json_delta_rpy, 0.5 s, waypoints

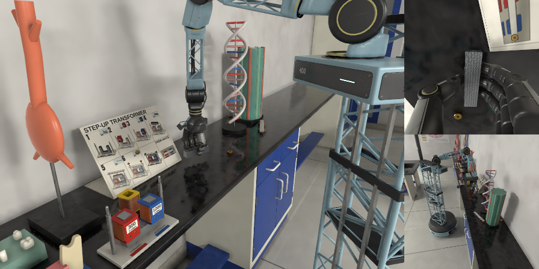R 437 -520 58, 0 -1 -100, 41 -91 1, 24, tips 0 -24 176, 30 23 178, 0 23 178, -30 23 178. Base. Camera 631 738 594, -17 -93 -34, -98 18 -2

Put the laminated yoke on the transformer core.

{"arm": {"position": {"x": -0.9, "y": -0.6, "z": 13.8}, "rotation": {"roll": 0.0, "pitch": 0.1, "yaw": 0.0}, "grip": 0.06, "thumb": {"thumb_x": 0.0, "thumb_y": 22.7, "thumb_z": -9.8}, "index": {"index_x": 0.0, "index_y": -13.7, "index_z": -4.9}, "middle": {"middle_x": 0.0, "middle_y": -12.6, "middle_z": -4.0}, "ring": {"ring_x": 0.0, "ring_y": -13.7, "ring_z": -4.9}}}
